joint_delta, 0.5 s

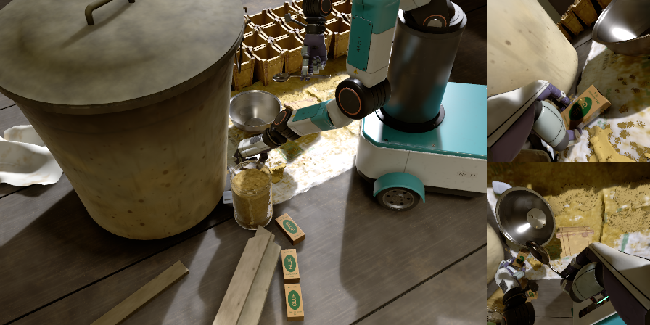R joints 59 58 -104 107 55 -15 149, 318 -106 225, 3 96 -29, -10 -29 -95, 0, tips 16 41 121, 24 54 121, 6 54 122, -8 29 64, -17 31 56. L joints 22 11 -36 60 -58 -31 83, 453 136 40, 9 14 -99, -100 0 -9, 36, tips 15 -19 122, 24 -71 123, 6 -71 122, -8 -28 65, -16 -31 57. Torso joints 5. Camera 182 1193 1204, 18 -67 -72, -98 -22 -4

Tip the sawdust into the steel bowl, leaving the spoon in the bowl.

R499500501500499500501500t501510496i499495499m499497498r500500499l500500501 L512482507448441504569485t501490498i499508499m500504499r500500498l501500501
